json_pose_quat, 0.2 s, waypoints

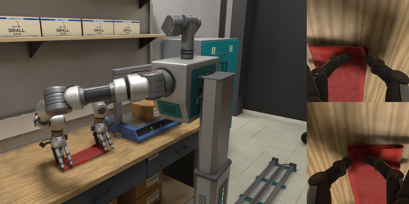R 568 123 40, 14 -2 -99, -98 14 -14, 22, tips 0 -20 145, 23 100 132, 0 19 147, -23 100 132. L 605 384 38, 14 -1 -99, 98 -15 14, 28, tips 0 23 145, 23 -100 132, 0 -22 146, -23 -99 132. Base. Camera -530 1085 706, 56 -78 -27, -81 -58 0
{"right": {"position": [0.568, 0.123, 0.040], "rotation": [0.048, -0.654, 0.753, -0.055], "gripper": 0.022, "thumb": [0.000, -0.020, 0.145], "index": [0.023, 0.100, 0.132], "middle": [0.000, 0.019, 0.147], "ring": [-0.023, 0.100, 0.132]}, "left": {"position": [0.605, 0.384, 0.038], "rotation": [0.051, 0.756, 0.651, 0.048], "gripper": 0.028, "thumb": [0.000, 0.023, 0.145], "index": [0.023, -0.100, 0.132], "middle": [0.000, -0.022, 0.146], "ring": [-0.023, -0.099, 0.132]}, "base": [0.000, 0.000, 0.000]}

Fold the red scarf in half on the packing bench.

{"right": {"position": [0.570, 0.121, 0.049], "thumb": [0.000, -0.021, 0.145], "index": [0.023, 0.102, 0.129], "middle": [0.000, 0.020, 0.147], "ring": [-0.023, 0.102, 0.129]}, "left": {"position": [0.608, 0.384, 0.047], "rotation": [0.047, 0.773, 0.632, 0.043], "gripper": 0.029, "thumb": [0.000, 0.024, 0.145], "index": [0.023, -0.102, 0.129], "middle": [0.000, -0.023, 0.147], "ring": [-0.023, -0.102, 0.130]}, "base": [0.000, -0.001, -0.001]}
